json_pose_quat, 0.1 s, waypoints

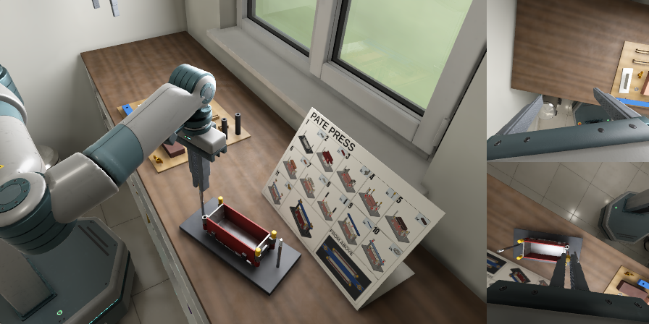R 299 -669 196, -2 0 -100, -2 100 1, 11. L 675 256 292, 0 0 -100, 0 -100 0, 128. Base. Camera -72 -1119 795, 56 48 -68, 65 -76 0
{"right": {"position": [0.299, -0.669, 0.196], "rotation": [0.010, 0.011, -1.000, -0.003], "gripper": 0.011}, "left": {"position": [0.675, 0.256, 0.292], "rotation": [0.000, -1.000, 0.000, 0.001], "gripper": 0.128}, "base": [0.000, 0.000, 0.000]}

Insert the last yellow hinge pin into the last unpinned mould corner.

{"right": {"position": [0.296, -0.673, 0.155], "rotation": [0.010, 0.011, -1.000, 0.000], "gripper": 0.000}, "left": {"position": [0.676, 0.257, 0.292]}, "base": [0.000, 0.000, 0.001]}
